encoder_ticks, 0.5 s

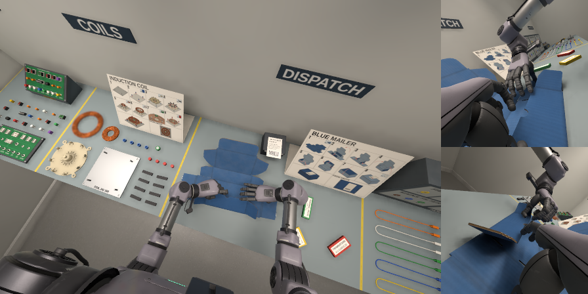R joints 3 1 75 48 -91 -106, 331 -143 872, -5 19 -98, -18 96 19, 96, tips 15 -38 106, 29 132 104, 5 133 105, -19 133 102, -45 124 83. L joints -18 -5 93 61 -62 -79, 294 43 899, 5 -46 -89, -54 73 -41, 29, tips 18 -16 110, 24 -77 110, 5 -44 75, -11 -40 66, -27 -38 60. Torso joints 701. Base. Camera 213 16 1788, 35 10 -93, 28 -96 0
2081,2064,2905,2596,1016,846,96,15,-38,106,29,132,104,5,133,105,-19,133,102,-45,124,83,1845,1991,3111,2747,1339,1149,29,18,-16,110,24,-77,110,5,-44,75,-11,-40,66,-27,-38,60,701,0,0,2048

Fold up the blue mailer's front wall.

2086,2069,2891,2618,1016,841,96,17,-37,107,29,133,104,5,132,106,-19,133,101,-45,125,81,1865,2007,3064,2794,1345,1096,39,2,-3,105,24,-77,110,5,-44,75,-11,-40,67,-27,-38,60,699,0,0,2048
